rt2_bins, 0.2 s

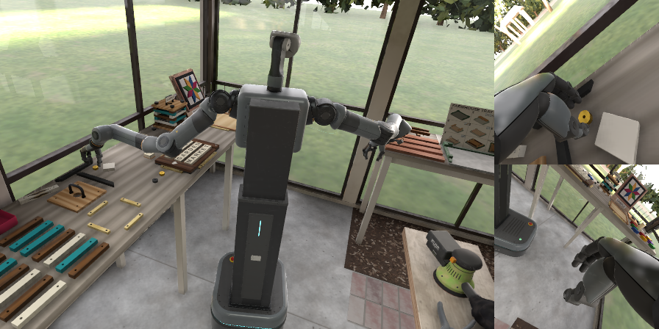R 371 -618 937, -1 -2 -100, 28 96 -2, 44, tips 17 17 124, 26 77 125, 6 77 124, -13 40 67. L 107 862 892, 0 0 -100, -31 -95 0, 40, tips 17 -18 124, 26 -75 125, 6 -75 125, -13 -40 66. Base. Camera -1212 63 1744, 86 1 -51, 6 -100 8

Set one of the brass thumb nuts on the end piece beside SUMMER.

0 128 128 128 128 128 128 139 128 128 128 128 128 128 128 128 128 128 128 128 128 128 116 128 128 128 179 128 122 128 127 134 128 128 132 128 128 128 128 128 128 128
